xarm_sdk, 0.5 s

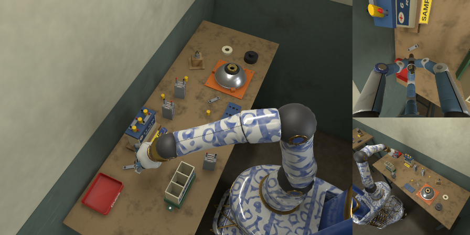R 561 160 141, 49 0 -87, -79 43 -44, 17, tips 0 -16 146, 15 8 146, -14 8 146. Base. Camera 261 444 1043, 25 -47 -85, -89 -45 -2
arm.set_servo_cartesian([560.6, 159.9, 140.8, -153.4, 12.1, -112.5])
arm.set_gripper_position(99)
arm.move_thumb(0.0, -15.7, 146.0)
arm.move_index(14.8, 7.9, 145.7)
arm.move_middle(-14.2, 7.9, 145.8)
base.move(0.0, 0.0, 0.0)

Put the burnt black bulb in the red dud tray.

arm.set_servo_cartesian([616.4, 262.1, 116.0, -138.2, 5.6, -96.1])
arm.set_gripper_position(10)
arm.move_thumb(0.0, -6.6, 141.7)
arm.move_index(2.8, 1.1, 139.5)
arm.move_middle(-2.5, 1.7, 139.8)
base.move(0.1, 0.2, 0.0)
